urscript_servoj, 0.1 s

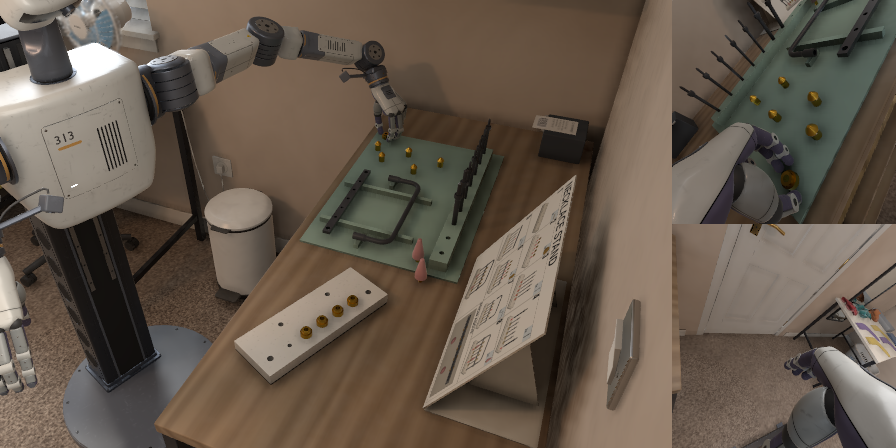R joints 91 71 -68 135 -112 103 -100, 442 -300 241, 0 0 -100, 91 -41 0, 96, tips 15 -12 123, 21 106 124, 4 106 125, -13 107 122, -28 104 102. L joints 101 108 -123 45 143 -66 -88, 204 803 21, 0 0 -100, -99 17 0, 29, tips 15 -25 124, 24 -69 125, 6 -68 125, -10 -40 66, -21 -39 60. Torso joints 636. Base. Camera 1135 -402 897, -54 57 -62, 73 68 -1
servoj([1.5839, 1.2408, -1.1945, 2.3498, -1.9528, 1.7905, -1.7375]) # right
rq_move(0) # right
set_thumb([0.015, -0.012, 0.123]) # right
set_index([0.021, 0.106, 0.124]) # right
set_middle([0.004, 0.106, 0.125]) # right
set_ring([-0.013, 0.107, 0.122]) # right
set_little([-0.028, 0.104, 0.102]) # right
servoj([1.7648, 1.8800, -2.1435, 0.7873, 2.4967, -1.1515, -1.5380]) # left
rq_move(178) # left
set_thumb([0.015, -0.025, 0.124]) # left
set_index([0.024, -0.069, 0.125]) # left
set_middle([0.006, -0.068, 0.125]) # left
set_ring([-0.010, -0.040, 0.066]) # left
set_little([-0.021, -0.039, 0.060]) # left
set_torso([0.636])
set_base([0.000, 0.000, 0.0000])

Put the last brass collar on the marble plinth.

servoj([1.5846, 1.2381, -1.1945, 2.3492, -1.9527, 1.7928, -1.7363]) # right
servoj([1.7698, 1.8781, -2.1519, 0.7833, 2.5005, -1.1520, -1.5417]) # left
rq_move(203) # left
set_thumb([0.015, -0.030, 0.124]) # left
set_index([0.024, -0.064, 0.125]) # left
set_middle([0.006, -0.063, 0.125]) # left
